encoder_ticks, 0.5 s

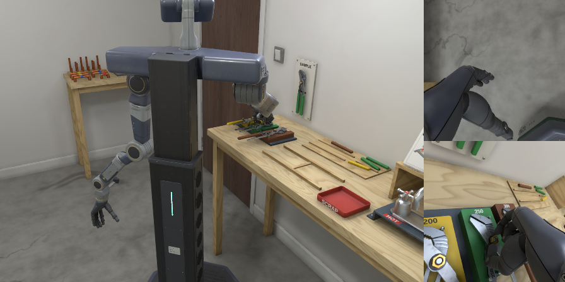R joints 1 65 -58 38 16 -106 116, 616 -185 894, 0 -4 -100, 1 -100 4, 10, tips 17 29 106, 17 65 108, 6 43 70, -10 41 61, -22 40 55. L joints 90 12 -5 31 2 -35 -7, 108 469 495, -9 -47 -88, -15 -86 48, 96, tips 15 12 123, 21 -106 124, 4 -106 125, -13 -107 122, -28 -104 102. Torso joints 616. Base. Camera -1187 -453 1612, 87 26 -41, 29 -96 0
2057,2786,1389,2475,2225,838,3363,10,17,29,106,17,65,108,6,43,70,-10,41,61,-22,40,55,3072,2180,1993,2406,2074,1654,1970,96,15,12,123,21,-106,124,4,-106,125,-13,-107,122,-28,-104,102,616,0,0,2048

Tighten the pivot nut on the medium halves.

2360,2692,1197,2893,2228,1104,2909,10,17,28,106,17,65,108,6,43,75,-10,40,66,-21,39,58,3072,2180,1992,2406,2074,1654,1970,96,15,12,123,21,-106,124,4,-106,125,-13,-107,122,-28,-104,102,615,0,0,2048
